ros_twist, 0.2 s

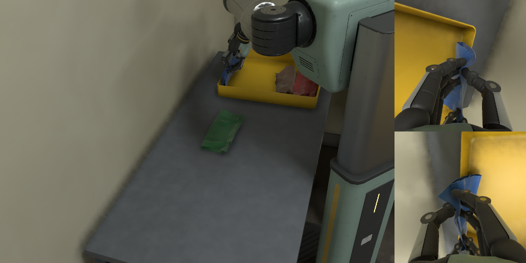R 765 -76 107, 24 27 -93, -62 -70 -36, 0, tips 0 -9 144, 23 -7 143, 0 8 148, -23 -2 145. L 652 24 99, 24 28 -93, 61 70 37, 1, tips 0 11 144, 23 2 143, 0 -7 148, -23 0 145. Base. Camera -732 843 998, 72 -33 -61, -47 -88 -7

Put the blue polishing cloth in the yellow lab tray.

right_twist: {linear: {x: 0.013, y: 0.013, z: -0.045}, angular: {x: 0.10, y: -0.08, z: 0.10}}
right_gripper: {position: 0.000}
right_thumb: {thumb_x: 0.000, thumb_y: 0.000, thumb_z: 0.000}
right_index: {index_x: 0.000, index_y: 0.000, index_z: 0.000}
right_middle: {middle_x: 0.000, middle_y: 0.000, middle_z: 0.000}
right_ring: {ring_x: 0.000, ring_y: 0.000, ring_z: 0.000}
left_twist: {linear: {x: -0.002, y: -0.004, z: -0.045}, angular: {x: 0.04, y: -0.04, z: 0.00}}
left_gripper: {position: 0.000}
left_thumb: {thumb_x: 0.000, thumb_y: 0.000, thumb_z: 0.000}
left_index: {index_x: 0.000, index_y: 0.000, index_z: 0.000}
left_middle: {middle_x: 0.000, middle_y: 0.000, middle_z: 0.000}
left_ring: {ring_x: 0.000, ring_y: 0.000, ring_z: 0.000}
cmd_vel: {linear: {x: 0.000, y: 0.000}, angular: {z: 0.00}}
